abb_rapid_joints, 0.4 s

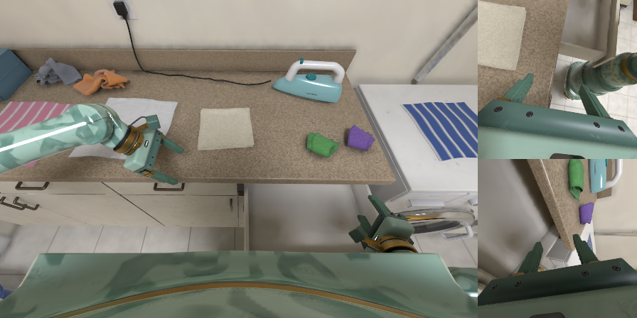R joints 34 78 -111 137 -15 -98 64, 261 -353 947, 82 -19 -54, 52 -14 84, 60. L joints 54 62 -72 116 109 -66 -29, 373 177 997, 0 -57 -82, -100 1 -1, 89. Torso joints 437. Base. Head 0 58. Camera 105 0 1460, 53 0 -85, 0 -100 0
T_ROB_R: MoveAbsJ [34.0,78.3,-111.4,137.3,-15.1,-98.1,63.6], vmax, fine, tool0;
T_ROB_R: g_MoveTo 59.7;
T_ROB_L: MoveAbsJ [54.4,62.1,-72.2,115.9,109.3,-65.7,-29.3], vmax, fine, tool0;
T_ROB_L: g_MoveTo 89.3;
Set_torso [437.3];
Set_base [0.0,0.0,0.0];
Set_head [0.0,58.1];

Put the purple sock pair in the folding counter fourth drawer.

T_ROB_R: MoveAbsJ [45.6,80.3,-100.6,138.5,9.1,-88.5,50.0], vmax, fine, tool0;
T_ROB_R: g_MoveTo 67.7;
Set_base [-0.1,0.0,0.0];
